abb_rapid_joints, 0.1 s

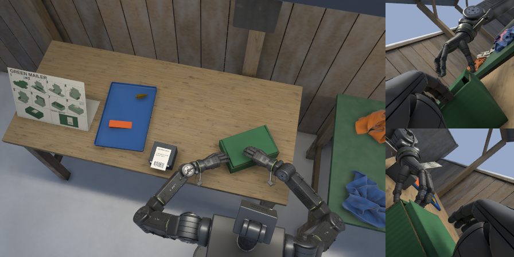R joints 38 36 -52 106 71 -30 -30, 549 10 907, 34 47 -82, 26 78 56, 75, tips 13 -5 104, 18 82 105, 3 83 105, -11 83 102, -23 82 89. L joints 5 46 -22 110 -73 30 112, 510 137 868, 39 -53 -75, -39 65 -66, 48, tips 13 -11 104, 17 -71 105, 4 -73 105, -11 -68 103, -23 -70 92. Torso joints 710. Base. Camera -124 116 2594, 42 11 -90, 20 -98 -2
T_ROB_R: MoveAbsJ [37.8,35.6,-52.4,106.1,70.6,-29.8,-30.4], vmax, fine, tool0;
T_ROB_R: g_MoveTo 74.8;
T_ROB_R: Set_thumb [12.6,-4.9,104.2];
T_ROB_R: Set_index [18.0,82.3,105.4];
T_ROB_R: Set_middle [3.2,82.8,105.2];
T_ROB_R: Set_ring [-10.7,83.5,102.2];
T_ROB_R: Set_little [-23.2,82.1,88.8];
T_ROB_L: MoveAbsJ [4.9,46.1,-22.0,109.7,-73.4,30.1,111.5], vmax, fine, tool0;
T_ROB_L: g_MoveTo 47.9;
T_ROB_L: Set_thumb [12.5,-11.2,104.0];
T_ROB_L: Set_index [17.3,-70.7,105.1];
T_ROB_L: Set_middle [3.9,-72.6,105.3];
T_ROB_L: Set_ring [-10.9,-67.8,102.5];
T_ROB_L: Set_little [-23.3,-70.1,91.8];
Set_torso [710.0];
Set_base [0.0,0.0,0.0];

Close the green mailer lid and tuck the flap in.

T_ROB_R: MoveAbsJ [38.6,34.6,-52.5,104.6,70.9,-29.8,-31.1], vmax, fine, tool0;
T_ROB_R: g_MoveTo 74.6;
T_ROB_R: Set_thumb [12.6,-5.2,104.4];
T_ROB_R: Set_index [18.0,82.5,105.4];
T_ROB_R: Set_middle [3.2,82.9,105.3];
T_ROB_R: Set_ring [-10.6,83.1,102.0];
T_ROB_R: Set_little [-23.4,83.1,87.9];
T_ROB_L: MoveAbsJ [5.7,45.8,-23.0,109.0,-74.1,30.1,111.9], vmax, fine, tool0;
T_ROB_L: g_MoveTo 32.9;
T_ROB_L: Set_thumb [12.5,-10.8,104.0];
T_ROB_L: Set_index [17.2,-66.4,105.4];
T_ROB_L: Set_middle [2.9,-65.6,104.3];
T_ROB_L: Set_ring [-10.8,-68.0,102.5];
T_ROB_L: Set_little [-23.0,-70.0,91.5];
Set_base [0.2,0.0,0.0];
